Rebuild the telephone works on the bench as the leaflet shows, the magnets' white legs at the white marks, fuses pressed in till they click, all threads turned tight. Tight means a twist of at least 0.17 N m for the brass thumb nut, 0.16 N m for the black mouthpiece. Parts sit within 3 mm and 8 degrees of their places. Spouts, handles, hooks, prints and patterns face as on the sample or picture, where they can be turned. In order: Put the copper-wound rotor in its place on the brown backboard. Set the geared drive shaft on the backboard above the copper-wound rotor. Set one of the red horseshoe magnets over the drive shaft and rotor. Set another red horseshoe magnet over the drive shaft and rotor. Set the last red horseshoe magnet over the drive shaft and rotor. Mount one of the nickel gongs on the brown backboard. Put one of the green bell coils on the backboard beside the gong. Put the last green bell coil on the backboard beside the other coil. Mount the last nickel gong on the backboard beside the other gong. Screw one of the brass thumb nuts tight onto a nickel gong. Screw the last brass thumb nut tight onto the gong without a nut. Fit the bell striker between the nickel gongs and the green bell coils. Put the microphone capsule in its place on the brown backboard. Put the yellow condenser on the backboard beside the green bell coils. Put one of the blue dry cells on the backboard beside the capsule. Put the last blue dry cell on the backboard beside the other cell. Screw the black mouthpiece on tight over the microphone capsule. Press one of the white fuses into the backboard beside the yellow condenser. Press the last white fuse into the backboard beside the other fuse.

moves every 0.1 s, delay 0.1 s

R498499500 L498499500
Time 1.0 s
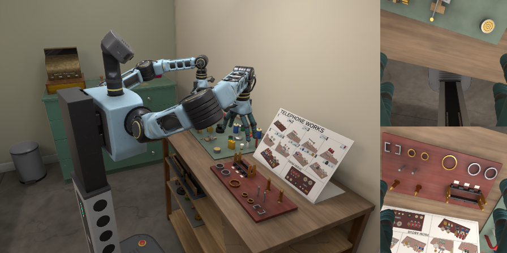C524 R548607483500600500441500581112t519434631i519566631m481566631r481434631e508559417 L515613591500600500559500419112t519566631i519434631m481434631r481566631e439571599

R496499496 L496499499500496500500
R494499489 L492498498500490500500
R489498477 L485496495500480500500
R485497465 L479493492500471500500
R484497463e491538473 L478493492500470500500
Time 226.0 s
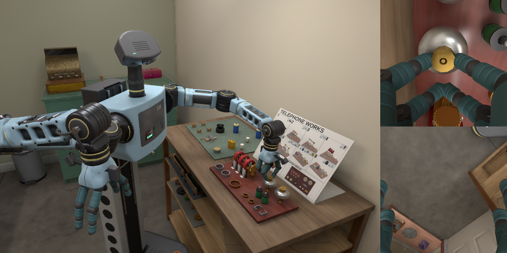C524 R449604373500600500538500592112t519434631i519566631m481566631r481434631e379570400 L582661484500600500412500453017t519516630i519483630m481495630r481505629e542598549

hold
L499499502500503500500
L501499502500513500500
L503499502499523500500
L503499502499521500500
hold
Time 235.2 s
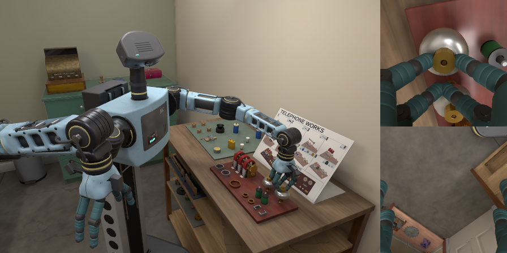C524 R452604365500600500539500592112t519434631i519566631m481566631r481434631e383570391 L591661466500600501402500478017t519517629i519484630m481494630r481503630e544598526

L502499502499520500500
L502499502500518500500
L501499501500510500500
hold
hold
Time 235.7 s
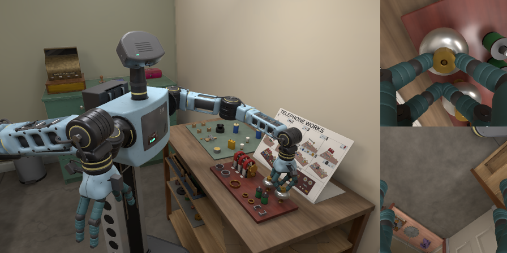C524 R452604365500600500539500592112t519434631i519566631m481566631r481434631e383570391 L592661466500600500400500496017t519517629i519484630m481494630r481503630e544598525

hold
Lt499486494i500523489m500522487r500478486
Lt500499500i500499500m500499500r500499500
Lt500502500i500498500m500498500r500502500
Lt500504500i500496500m500496500r500504500
L499499502t500508500i500493500m500488500r500513500
Lt499509501i500492500m500486500r500517500
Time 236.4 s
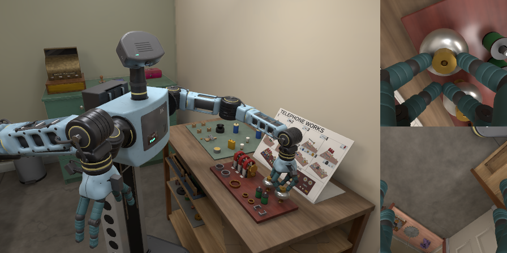C524 R452604365500600500539500592112t519434631i519566631m481566631r481434631e383570391 L592661466500600500400500497024t519520630i519480630m481490631r481506631e544598525

Lt499505501i500496500
Lt499499501i500500501r500510500
Lt500496500
Lt500497500
Li500501500
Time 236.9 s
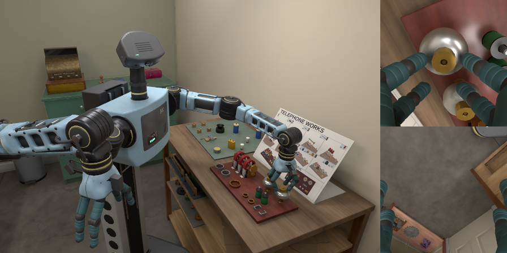C524 R452604365500600500539500592112t519434631i519566631m481566631r481434631e383570391 L592661466500600500400500497032t519524631i519476631m481477631r481523631e544598526

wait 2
L499490501
L499480503500499500500
L495469512500496501500
L490465525499491502500t500506500i500493500m500493500r500507500
L483472542499486504500t500518500i500481500m500481500r500519500
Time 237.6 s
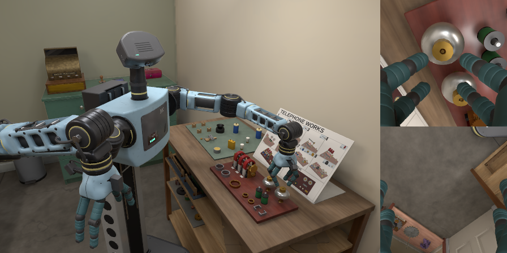C524 R452605365500600500539500592112t519434631i519566631m481566631r481434631e383570391 L591654468500600500400500495031t519524631i519477631m481477631r481523631e545596528

L479483554499481506500t500520500i500479500m500479500r500521500
L475495561500479507500
L474500563500477507500
L473503563501477507500t500503500
L473503564501477508500
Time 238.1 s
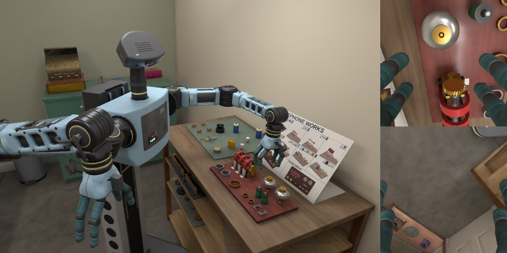C524 R452604365500600500539500592112t519434631i519566631m481566631r481434631e383570391 L581649491493600497406492466072t519544631i519456631m481456631r481544631e546594555

L474504564502477508500
L474503564502477508500
L474504564503477508500
L473503564503477508500
L473503563503477508500
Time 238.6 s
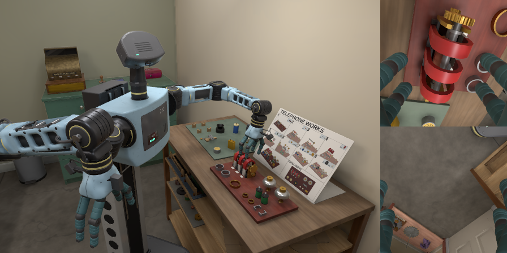C524 R452604365500600500539500592112t519434631i519566631m481566631r481434631e383570391 L569650518484599495425484436074t519545631i519455631m481455631r481545631e535595581

L473503563504478509500
L474504563504478509500
L474504564505478509500
L474504564505478508500
L473503564506478508500
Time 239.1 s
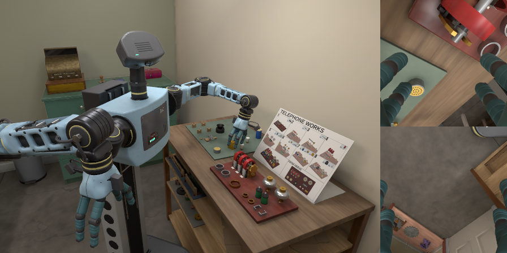C524 R452604365500600500539500592112t519434631i519566631m481566631r481434631e383570391 L556652545474596492453480414074t519545631i519455631m481455631r481545631e517594600

L473503563506478508500
L473503563506478509500e457496520
L474504563507478509500e458497515
L474504563507479508500e461496511
L474504563508479508500e465495508
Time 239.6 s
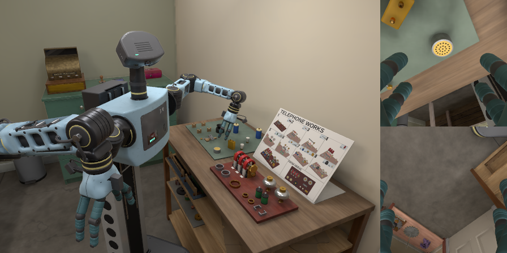C524 R452604365500600500539500592112t519434631i519566631m481566631r481434631e383570391 L544653572465593490486484402074t519545631i519455631m481455631r481545631e496591609

L473504563508479509500e468495506
L474507560508480509500
L476512557508482508500
L480521549508485507500
L483529541507487505500
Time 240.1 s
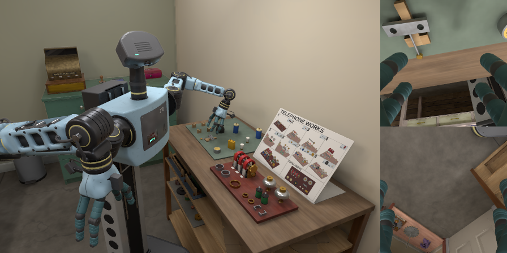C524 R452604365500600500539500592112t519434631i519566631m481566631r481434631e383570391 L532657598457589487517494402074t519545631i519455631m481455631r481545631e482589612

L489530526505492504500
L494526514
L498516505501499500500
hold
L499502500
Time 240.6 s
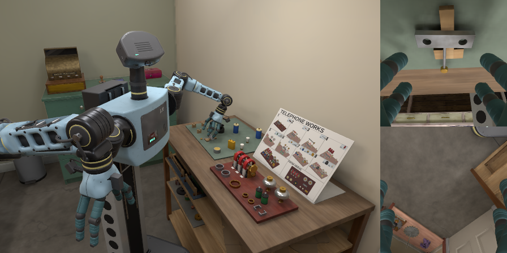C524 R452604365500600500539500592112t519434631i519566631m481566631r481434631e383570391 L528667606454588487527500404074t519545631i519455631m481455631r481545631e483588611

hold
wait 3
L500500499
L501500498
hold
hold
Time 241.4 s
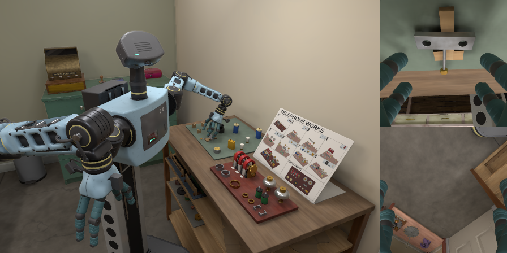C524 R452604365500600500539500592112t519434631i519566631m481566631r481434631e383570391 L528668606455588487527500404074t519545631i519455631m481455631r481545631e483588611

hold
L499502500
L498504500
L498508500
L499511500e503505500
L499514500
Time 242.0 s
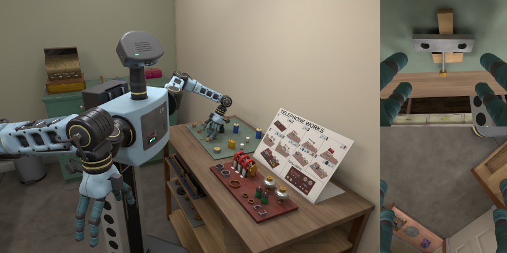C524 R452604365500600500539500592112t519434631i519566631m481566631r481434631e383570391 L528669606455588487527500404074t519545631i519455631m481455631r481545631e483588611

L500513500
L500509500
hold
hold
Lt500494500i500506500m500506500r500494500
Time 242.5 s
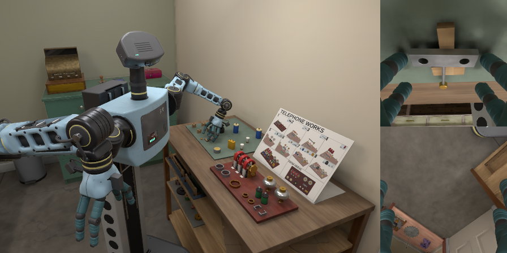C524 R452604365500600500539500592112t519434631i519566631m481566631r481434631e384570391 L528674606455588487527500404074t519545631i519455631m481455631r481545631e485590611

Lt500488500i500512500m500512500r500488500
Lt500488500i500512500m500512500r500488500
Lt500498500i500503500m500504500r500497500
Lt500494499i500511499m500509499r500491499
Lt500488498i500521497m500517497r500484497
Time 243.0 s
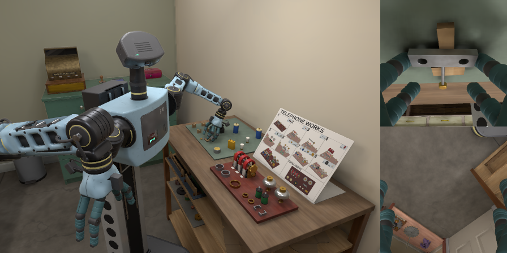C524 R452604365500600500539500592112t519434631i519566631m481566631r481434631e384570391 L528674606455588487527500404061t519538631i519461631m481466631r481535631e485590611

Lt500484498i500525496m500521496r500479496
Lt500482497i500529494m500520495r500480495
Lt500480497i500530493r500486496
Lt500482497i500527494m500505498r500495498
Lt500485498i500522496m500496501r500504501
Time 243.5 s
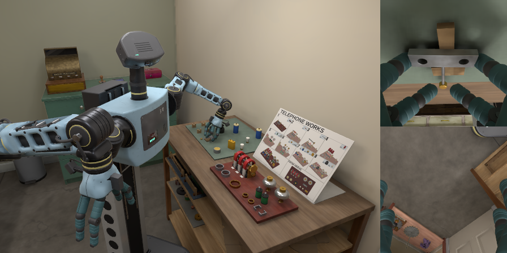C524 R452604365500600500539500592112t519434631i519566631m481566631r481434631e384570391 L528674606455588487527500404058t519536631i519462631m481487627r481513627e485590611

Lt500488499i500518497m500490503r500510503
L499498500t500492500i500513499m500487504r500514504
L499490500i500512499m500488503r500512503
L500480498500501500500t500490499i500515498m500495501r500505501
L501469489498505498500t500486498i500521497m500504499r500495499
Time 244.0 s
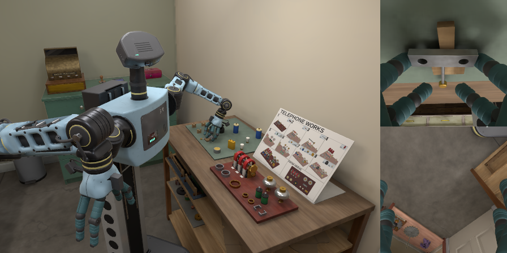C524 R452604365500600500539500592112t519434631i519566631m481566631r481434631e384570391 L528673606455588487527500404059t519537631i519461631m481478629r481523630e485590611

L502463477495512495500t500481497i500529494m500514496r500486496
L504467461492520491500t500481496i500530493m500514496r500486496e485498501
L505475448491527488500i500529494m500509497r500491497e488502501
L506485439490533486500t500485497i500524495m500499500r500501500e498506500
L507490435490535486500t500489499i500520497m500492503r500508503
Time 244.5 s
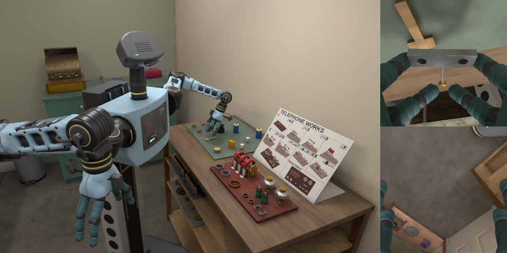C524 R452604365500600500539500592112t519434631i519566631m481566631r481434631e384570391 L530660595461592490506492401058t519535631i519461631m481488626r481512626e479588612

L507494433491537486500t500491499i500516498m500488504r500512504
L507494432492537487500t500493499i500513498m500488503r500512503
L507494432493538487500i500512499r500509502
L507494432494538487500t500490499i500516498m500499500r500502500
L507495432495539487500t500487498i500523496m500506498r500494498
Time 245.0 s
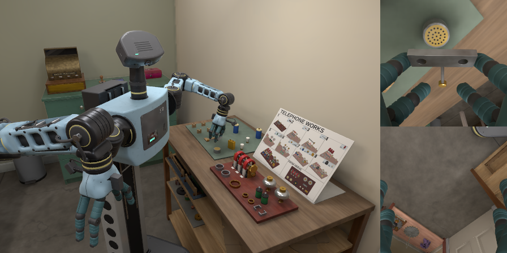C524 R452604365500600500539500592112t519434631i519566631m481566631r481434631e383570391 L534656566478597497450486415059t519536631i519461631m481476630r481524630e485590611

L507495432497539488500t500482497i500530494m500514496r500486496
L508494432499539488500t500481497i500530493m500513496r500486496
L509494432500539489500t500482497i500528494m500508498r500492498
L510494432501540489500t500485498i500524496m500499501r500501501
L510494432503540490500t500488499i500519498m500492503r500508503e566506449
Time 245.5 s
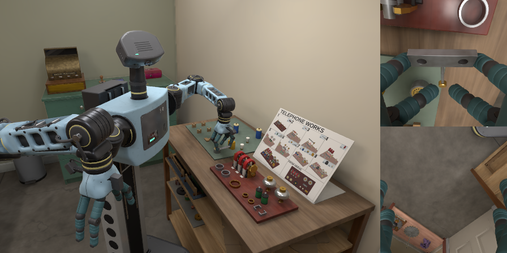C524 R452604365500600500539500592112t519434631i519566631m481566631r481434631e383570391 L539654537496600503409498458058t519536631i519462631m481488626r481513627e509592604

L511494433505540490500t500491499i500516498m500489503r500511503e561504442
L513494434506540490500t500493500i500513499m500489503r500512503e554501435
L516495435508540490500i500512499m500491502e546498431
L518495435509539491500t500491499i500515498m500498500r500502500
L521494437511539491500t500486498i500522496m500506498r500494498
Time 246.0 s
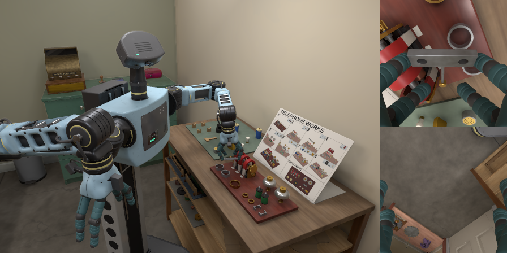C524 R453604365500600500539500592112t519434631i519566631m481566631r481434631e383570391 L547652508514599509402512518059t519537631i519461631m481477630r481524630e536594579

L525494438512538492500t500481496i500529493m500515495r500485495
L531494442513537492500i500530493
L536496446513535493500i500528494m500508497r500492497
L540499452514533493500t500486498i500524496m500498501r500502501
L541504456514531494500t500489498i500519497m500491503r500509503
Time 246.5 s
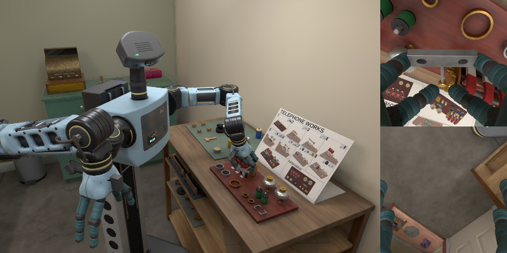C524 R452604365500600500539500592112t519434631i519566631m481566631r481434631e383570391 L560649482531594515429512569058t519536631i519462631m481488626r481512626e546591550

L537514463512527495500t500491499i500515498m500488504r500512504
L530523471510521496500t500493500i500513499m500488503r500512503
L519527482506514497500m500493502r500507502
L510525491t500489499i500518498m500501500r500499500
L503517498501503498500t500484497i500525495m500510497r500490497
